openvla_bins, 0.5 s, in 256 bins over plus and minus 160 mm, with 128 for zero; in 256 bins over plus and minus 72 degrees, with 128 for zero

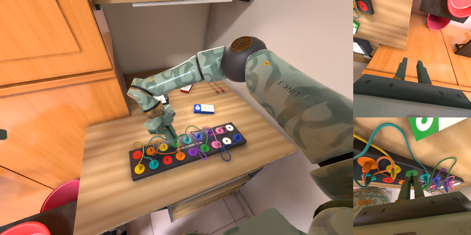R -12 80 513, 46 78 43, 50 -63 60, 11. L -376 38 265, -17 25 95, -94 25 -24, 26. Base. Head -20 47. Camera 485, 0 -68 -73

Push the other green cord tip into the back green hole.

129 134 135 128 127 129 0 128 128 128 128 128 128 60 128 128 128 128 128
